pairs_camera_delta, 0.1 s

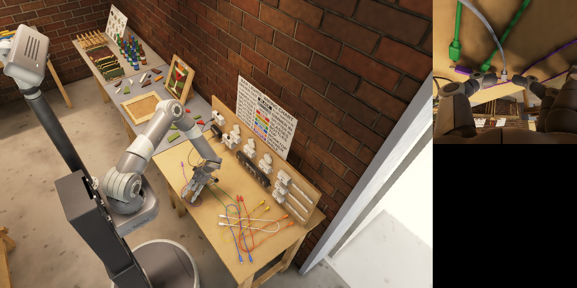R -137 241 1706, -44 51 74, -30 69 -66, 27, tips 0 -26 158, 30 125 157, 0 24 160, -30 124 157. Base. Camera 2280, 0 -67 -74

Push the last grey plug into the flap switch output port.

position x=+0 y=+3 z=+3 rotation rx=+0.0 ry=+0.1 rz=-0.1 grip=-2 thumb thumb_x=+0 thumb_y=+2 thumb_z=+0 index index_x=+0 index_y=+0 index_z=+0 middle middle_x=+0 middle_y=-2 middle_z=+0 ring ring_x=+0 ring_y=+0 ring_z=+0 | base forward=+0 left=+0 turn_left=+0.0
